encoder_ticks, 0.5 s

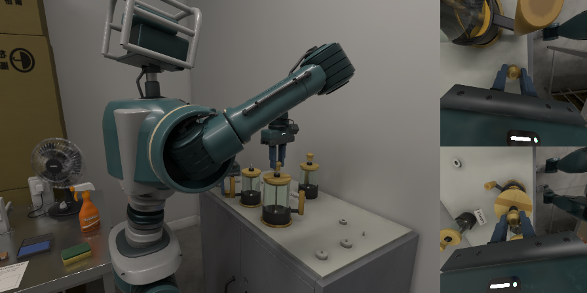R joints 122 20 -115 102 -62 72 157, 416 -48 222, 0 0 -100, -100 -8 0, 26. L joints 99 53 -125 119 -93 59 134, 366 208 35, -4 -11 -99, -95 33 0, 26. Torso joints 483. Base. Camera -146 -695 487, 46 86 -23, 88 -48 -2
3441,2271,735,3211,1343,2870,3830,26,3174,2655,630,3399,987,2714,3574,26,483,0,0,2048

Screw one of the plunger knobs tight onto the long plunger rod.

3430,2273,744,3212,1334,2875,3770,41,3175,2654,631,3399,988,2714,3574,0,483,0,0,2048
